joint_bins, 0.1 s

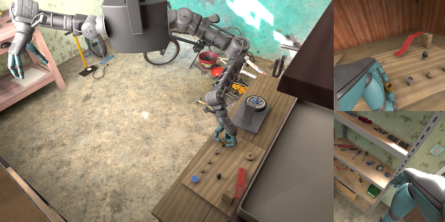R joints 2 105 29 120 87 -86 69, 454 -396 403, 9 12 -99, 85 -53 1, 96, tips 15 -12 123, 21 106 124, 4 106 125, -13 107 122. L joints 46 62 -63 99 27 -60 105, 618 370 20, 31 -25 -92, -66 -75 -2, 18, tips 17 -24 106, 17 -70 107, 6 -44 74, -10 -40 66. Torso joints 462. Base. Camera 1237 128 882, -71 -1 -70, 5 100 -6

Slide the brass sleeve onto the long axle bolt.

128 128 128 128 128 128 128 255 128 128 128 128 128 128 128 128 128 128 128 128 128 128 128 128 128 128 128 44 128 126 128 128 130 128 128 128 128 128 128 128 128 128 128 128
